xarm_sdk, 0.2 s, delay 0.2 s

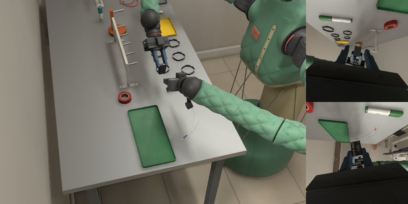R 680 0 964, 8 80 -59, -97 -7 -22, 29. L 679 103 954, 2 -84 -54, 98 -10 19, 46. Camera 1183 1107 2021, -26 -63 -73, -92 39 -1
right.set_servo_cartesian([679.5, -0.2, 964.2, -159.2, 50.6, -69.4])
right.set_gripper_position(223)
left.set_servo_cartesian([678.6, 102.9, 953.9, 160.2, 55.2, 67.5])
left.set_gripper_position(355)

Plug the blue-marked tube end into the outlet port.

right.set_servo_cartesian([683.4, 26.5, 952.8, -134.4, 26.1, -34.1])
right.set_gripper_position(2)
left.set_servo_cartesian([682.9, 167.7, 938.4, 158.1, 30.2, 52.3])
left.set_gripper_position(247)
